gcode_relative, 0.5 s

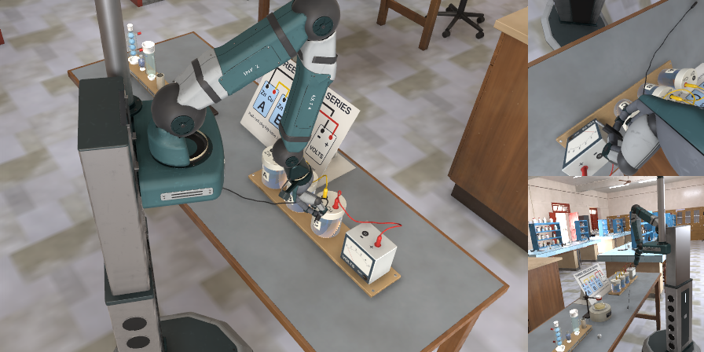R 420 -23 200, 66 -48 -58, -16 66 -73, 0, tips 20 35 106, 20 55 108, 7 45 62. Base. Camera -8 -966 1293, 19 70 -69, 97 -22 5

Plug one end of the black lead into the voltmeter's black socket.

G91 G1 X80.9 Y-17.7 Z-4.6 A13.0 B-24.8 C-15.9 S0.0
